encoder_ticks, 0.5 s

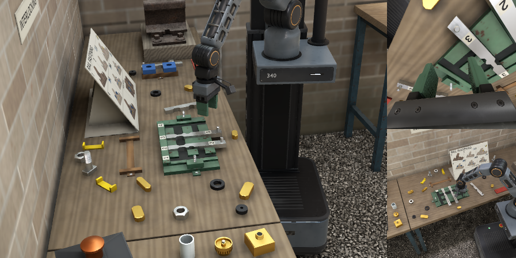R joints 37 41 99 0 40 -100, 440 -291 97, 1 -1 -100, 89 -46 1, 54. Torso joints 541. Base. Camera 1962 -240 874, -87 -6 -49, -4 100 -4
2474,2511,3174,2047,2502,911,54,541,0,0,2048

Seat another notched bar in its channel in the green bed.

2582,2363,3461,2040,2368,1383,54,541,0,0,2048
